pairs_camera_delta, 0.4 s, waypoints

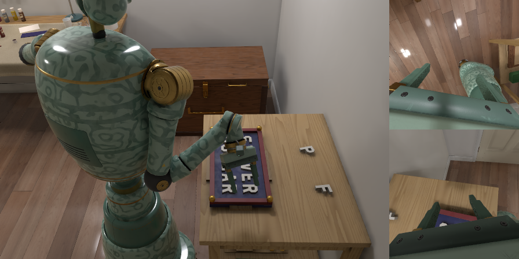R 167 185 1166, 24 97 8, -94 25 -23, 69. L -412 -176 1735, 5 76 65, 84 32 -43, 110. Base. Camera 1055, -5 -76 -65

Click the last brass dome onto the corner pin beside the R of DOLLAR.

R: position x=+79 y=-9 z=-41 rotation rx=-0.3 ry=+0.2 rz=-0.4 | L: position x=+0 y=+0 z=+0 | base forward=+0 left=+0 turn_left=+0.0
